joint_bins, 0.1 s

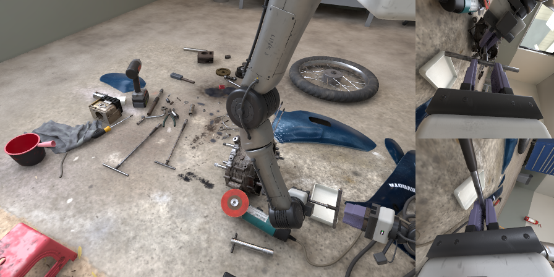R joints -2 17 -58 52 79 -70 -67, 34 -105 141, -72 49 -49, -55 3 84, 8. L joints -9 1 -21 46 -105 80 -55, 92 13 173, -43 -87 -25, -16 -20 97, 30. Torso joints 11. Base. Camera 541 -349 839, -73 -11 -68, -16 99 0

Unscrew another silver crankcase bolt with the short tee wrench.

128 128 128 128 128 128 128 0 126 127 131 129 126 128 82 81 128 128 128 128
